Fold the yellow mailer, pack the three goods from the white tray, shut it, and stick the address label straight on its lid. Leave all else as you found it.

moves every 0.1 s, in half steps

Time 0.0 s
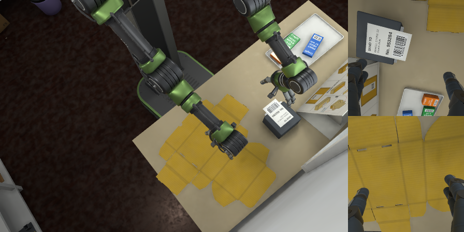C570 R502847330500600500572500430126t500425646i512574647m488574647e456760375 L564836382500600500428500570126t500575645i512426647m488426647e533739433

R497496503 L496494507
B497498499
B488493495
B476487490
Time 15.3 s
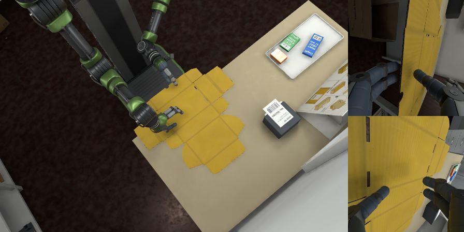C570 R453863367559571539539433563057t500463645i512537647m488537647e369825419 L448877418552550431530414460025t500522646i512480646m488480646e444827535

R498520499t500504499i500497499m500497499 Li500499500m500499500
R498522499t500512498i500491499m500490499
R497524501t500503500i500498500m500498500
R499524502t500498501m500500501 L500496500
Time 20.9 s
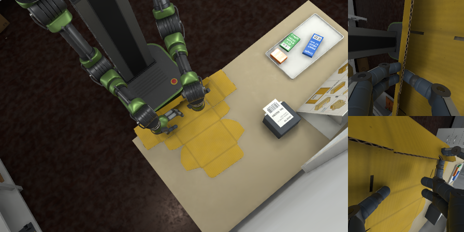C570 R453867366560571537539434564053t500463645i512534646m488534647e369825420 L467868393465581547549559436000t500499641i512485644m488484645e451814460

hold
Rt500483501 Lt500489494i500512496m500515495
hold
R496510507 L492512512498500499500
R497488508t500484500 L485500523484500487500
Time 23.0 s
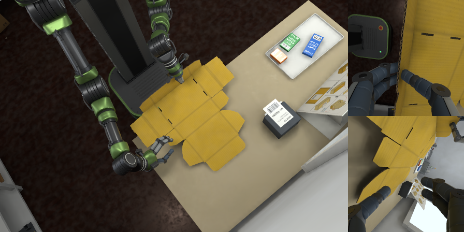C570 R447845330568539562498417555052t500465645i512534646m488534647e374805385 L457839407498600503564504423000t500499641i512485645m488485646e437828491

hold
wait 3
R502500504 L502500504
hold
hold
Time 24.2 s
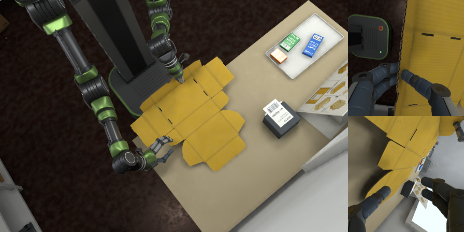C570 R447849331570539559500417555052t500465645i512534646m488534647e372807387 L457839407498600503564504423000t500499641i512485645m488485646e437828491

R500582507
R503582509
R511562519500498500500
R521536530499494502500
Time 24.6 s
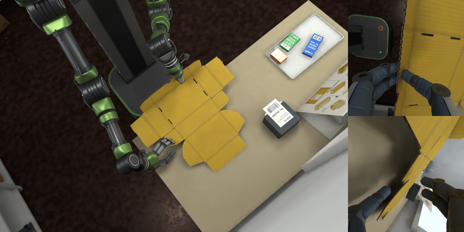C570 R447864332570539560499416555052t500465645i512534646m488534647e373805385 L457839407498600503564504423000t500499641i512485645m488485646e437828491

R532516543497490501500
R537504553497486501500
R541500558500484500500
R541498558500484500500
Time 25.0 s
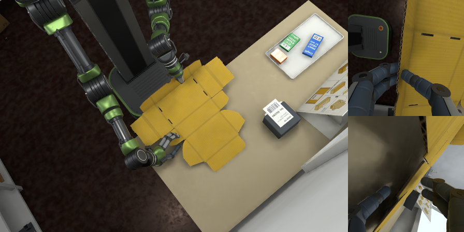C570 R453866341565539565495417555052t500465645i512534646m488534647e377806388 L457839407498600503564504423000t500499641i512485645m488485646e437828492

R540498555500486500500
R536498550500486500500 L499502502498500499500
R525498535 L497520505497500498500
L493542510493500496500
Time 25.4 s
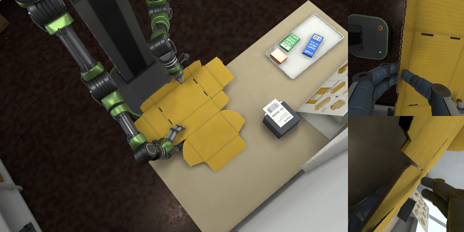C570 R460866349559539570491417554052t500465645i512534646m488534647e380806391 L457841407498600503564503423000t500499641i512485645m488485645e437829493

R502496508 L492560512493502493500
R499494504 L491568513491502492500
R498494503 L493570514491502492500
R499496502 L491570513490504493500t500490495i500515494m500514494
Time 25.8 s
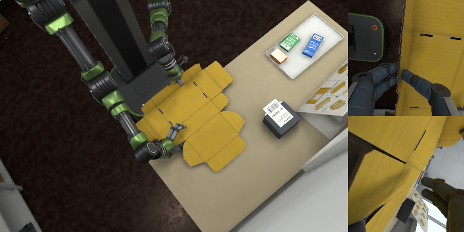C570 R460865350559539570491417554053t500464645i512534646m488534647e381807391 L456852409503600498563497422000t500499641i512485645m488485645e435830503

L492566512490504493500
L493558510490504493500
L496540509
hold
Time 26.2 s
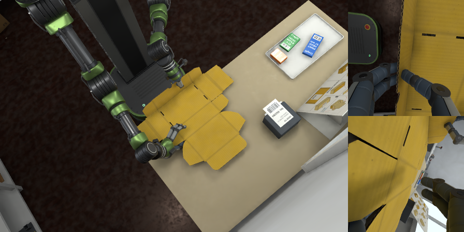C570 R460865350559539570491417554053t500464645i512534646m488534647e381807391 L455863410506600492561490421000t500499641i512485645m488486645e434831512

hold
hold
hold
Rt500501500
R499496502
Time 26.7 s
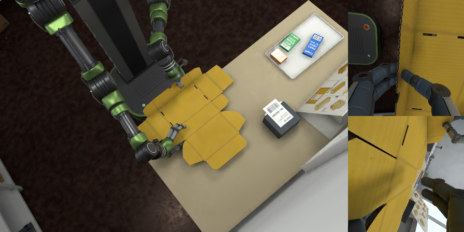C570 R460865350559539570491417554053t500464645i512534646m488534647e381807391 L455864410507599492561490421000t500499641i512485645m488486645e434831513

hold
hold
Li500516493
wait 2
Lt500495498i500508497m500507498
Lt500499500i500500501m500501500
Lt500502500i500499500m500499500
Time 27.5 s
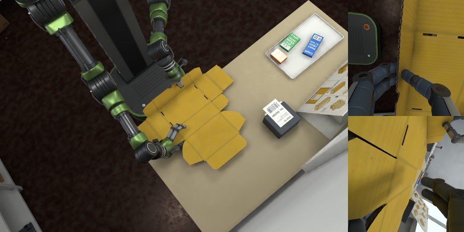C570 R460865350559539570491417554052t500465646i512534646m488534647e381807391 L455864410507599492561490421000t500500642i512484646m488485646e434831513

Lt500503500i500498500m500498500
Lt500504500i500497499m500497499
Lt500515502i500492500m500492500
Lt500526503i500483500m500483500
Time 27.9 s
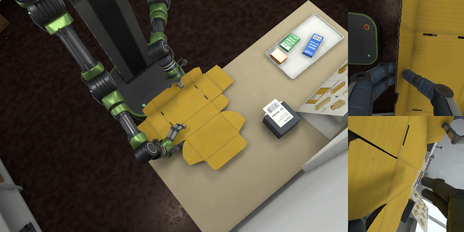C570 R460865350559539570491417554052t500465646i512534646m488534647e381807391 L455864410507599492561490421008t500505642i512481646m488481646e434831513

Lt500532503i500476501m500476501
Lt500529502i500472500m500472500
Lt500531501i500471500m500471500
Lt500528500i500473500m500471500
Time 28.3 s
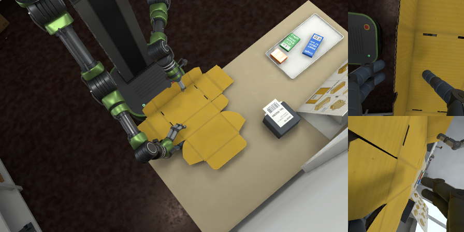C570 R460865350559539570491417554052t500465646i512534646m488534647e381807391 L455864410506599492561490421064t500537646i512456647m488456647e434831513

Lt500529500i500475500m500475500
Lt500524500
Lt500515499m500492499
Lt500507499m500498500
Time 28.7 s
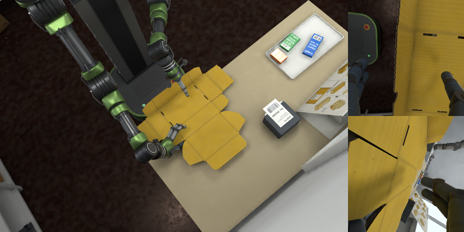C570 R460865350559539570491417554052t500465646i512534646m488534647e381807391 L455864410506599492561490421126t500573646i512426647m488427647e434831513

hold
hold
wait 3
L493506493
L479518477497500498500
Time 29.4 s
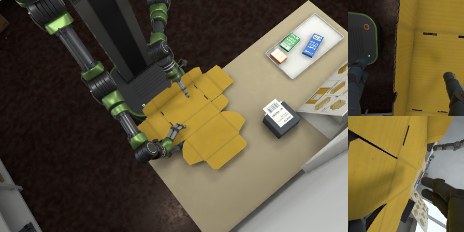C570 R460865350559539570491417554052t500465646i512534646m488534647e381807391 L454864409507599492561490421126t500575645i512426647m488426647e434831512

L469530463495500497500
L465536455494500494500
L467536459495500497500
L474534471495500497500
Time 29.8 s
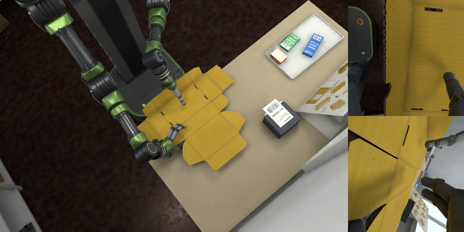C570 R460865350559539570491417554052t500465646i512534646m488534647e381807391 L448871402509599489561486422126t500575645i512426647m488426647e434830508

L486534486
Rt500499500 L493532496
L498532499
L499532502
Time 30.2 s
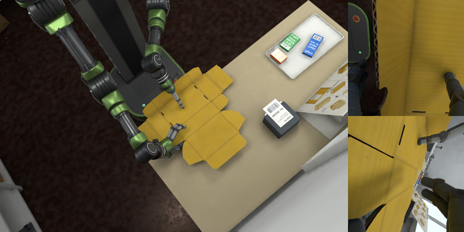C570 R460865350559539570491417554054t500463646i512534646m488534647e380807391 L447876400510599487561484422126t500576645i512426647m488426647e434830507

Rt500501500 L499530504
Rt500503500 Lt500498501
R500498500 L501520503t500496502
Rt500505499 L502518501
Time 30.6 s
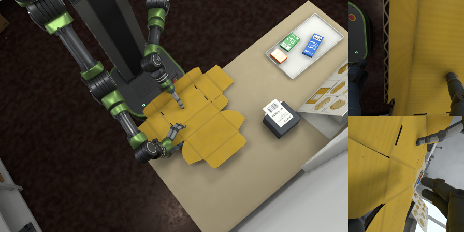C570 R460865350559539570491417554056t500461646i512534646m488534647e381806391 L447878400512598485560480423126t500579644i512426647m488426647e434830508

Rt500506499 Lt500494503
Rt500507499 Lt500494503
Lt500493503
R499494502499498494500t500507499 Lt500493503
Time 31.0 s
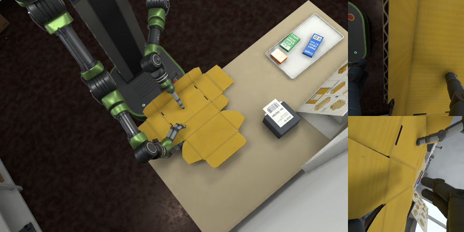C570 R460865350559539570490417554054t500462645i512534646m488534647e381806391 L447878400513598484560479423126t500578644i512426647m488426647e434830509

R498486503497496483500t500507500
R492478509495496471500 Lt500492504
R485470519491496458500t500507500
R476466532486498452500 Lt500491504
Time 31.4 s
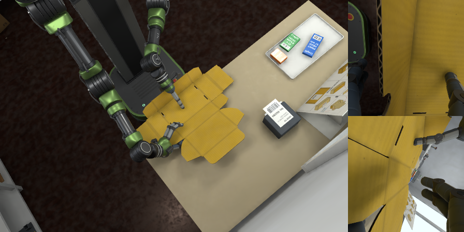C570 R458861352564530571474422557055t500462646i512534646m488534647e377810394 L447877400513598483560479423126t500577645i512426647m488426647e434830509

R470468545480500451500t500508499
R463474552477502451500t500509499 Lt500490504
R458482556476502453500
R459490559477508458500t500509499
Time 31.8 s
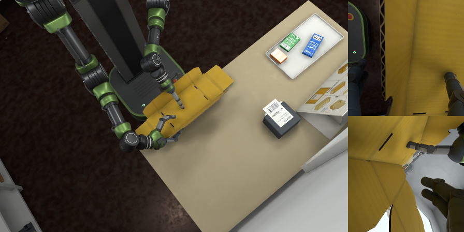C570 R452857360572521566454443568054t500463646i512534646m488534647e366822409 L447877400513598483560479423126t500577645i512426647m488426647e434831509

R460500560477518466500t500509499 Lt500490504
R462508561477530473500t500509499
R464516558480536480500 Lt500490503
R472514546484532487500t500506499
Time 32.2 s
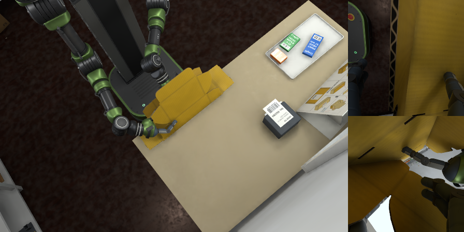C570 R446858369586517549460460583049t500468645i512534646m488534647e354829430 L447878400513598484560480423126t500576645i512426647m488426647e434831508

R484510528491520492500
Rt500503499
R498502503t500502499
Rt500501499
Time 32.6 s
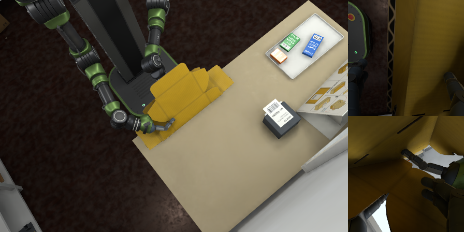C570 R445859371589516543464464586048t500469645i512534646m488534647e350830438 L447878399512598484560480423126t500575645i512426647m488426647e434830508

R498502503502500501500t500500499 Lt500490504
Rt500499500
hold
Rt500499501
Rt500499501
Rt500499501
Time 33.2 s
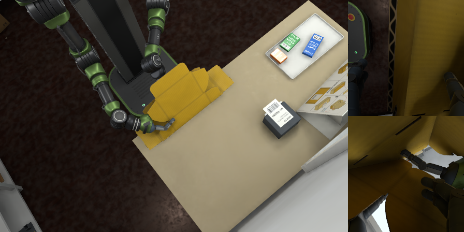C570 R445859372589516543464463586051t500466645i512534646m488534647e350830438 L447878400512598484560480423126t500575645i512426647m488426647e434830508

Rt500498500
R507496490505492503500
R517488471512476508500
R529484452519466515500t500499500
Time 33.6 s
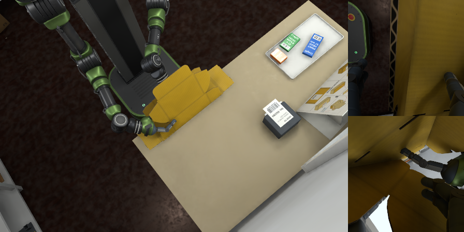C570 R446858369584516552458459581052t500465645i512534646m488534647e352830433 L447878400512598484560480423126t500576645i512426647m488426647e434830508

R537486443523464520500
R540492443525472528500 Lt500489505
R542498447525482538500
R542508451523490544500
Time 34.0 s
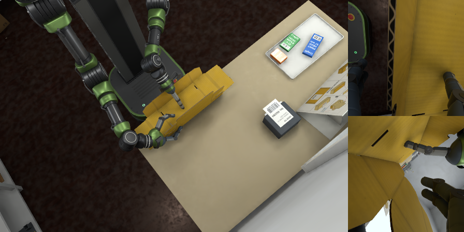C570 R453857359571520567456439565053t500464645i512534646m488534647e364823410 L447878399512598484560480423126t500575646i512426647m488426647e434830508

R539516452524496547500
R526518453521500540500
R507514457515506529500
R483506457508512517500
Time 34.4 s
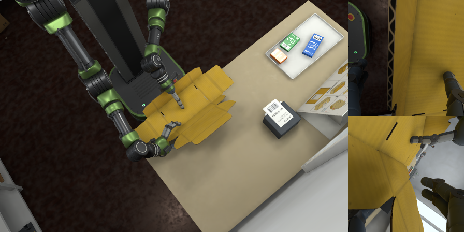C570 R457860351566527570472423557053t500464645i512534646m488534647e374813396 L447878399512598484560480423126t500575646i512426647m488426647e434830508

R463500454503518509500 Lt500490503
R453496452501520506500
R449494450501522503500
R451492451499522502500
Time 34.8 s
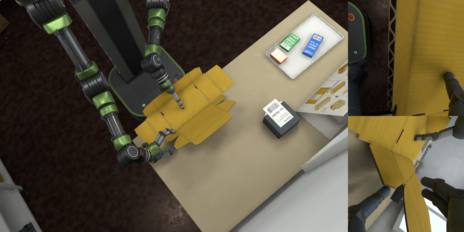C570 R449860341574529561482421559053t500464645i512534646m488534647e370813395 L447878399512598484560480423126t500575645i512426647m488426647e434831508

R454494453499522502500
R464496464499516502500
hold
R493498493
